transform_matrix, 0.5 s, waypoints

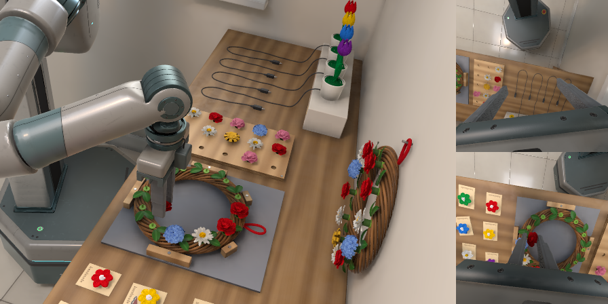R 340 -624 91, 0 1 -100, 34 94 1, 26. L 441 -11 313, 0 0 -100, 0 100 0, 128. Camera 346 -1194 728, 14 75 -65, 99 -8 12
right matrix: -0.939 0.343 0.000 0.340 0.343 0.939 0.014 -0.624 0.005 0.013 -1.000 0.091; gripper: 0.026
left matrix: -1.000 0.000 -0.003 0.441 0.000 1.000 0.001 -0.011 0.003 0.001 -1.000 0.313; gripper: 0.128

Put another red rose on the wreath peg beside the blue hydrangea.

right matrix: -0.939 0.345 -0.002 0.335 0.345 0.939 0.000 -0.634 0.002 -0.001 -1.000 0.086; gripper: 0.024
left matrix: -1.000 -0.001 -0.003 0.441 -0.001 1.000 0.002 -0.010 0.003 0.002 -1.000 0.313
